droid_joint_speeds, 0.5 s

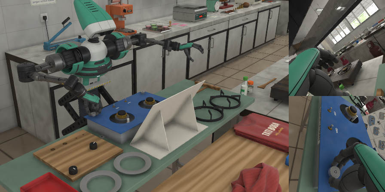R joints 128 90 -116 103 120 -68 -55, 455 -364 92, -1 0 -100, 45 89 -1, 21, tips 15 28 124, 24 64 125, 6 64 126, -10 43 56, -22 41 51. L joints 118 103 -103 122 14 -47 77, 544 514 226, 64 31 -71, -63 -33 -71, 73, tips 15 -3 125, 21 -91 126, 4 -91 125, -12 -91 122, -27 -91 108. Torso joints 188. Base. Camera 1687 -1383 872, -60 70 -40, 76 65 0

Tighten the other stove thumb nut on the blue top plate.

[-0.03, 0.30, 0.09, 0.74, -1.56, 0.17, 2.65, 0.93, 0.000, 0.000, 0.000, 0.000, -0.002, -0.001, 0.000, 0.000, 0.000, 0.000, 0.000, 0.000, 0.000, 0.000, 0.000, 0.00, 0.00, 0.00, 0.00, 0.00, 0.00, 0.00, 0.24, 0.000, 0.000, 0.000, 0.000, 0.000, 0.000, 0.000, 0.000, 0.000, 0.000, 0.000, 0.000, 0.000, 0.000, 0.000, 0.000, 0.000, 0.000, 0.000]
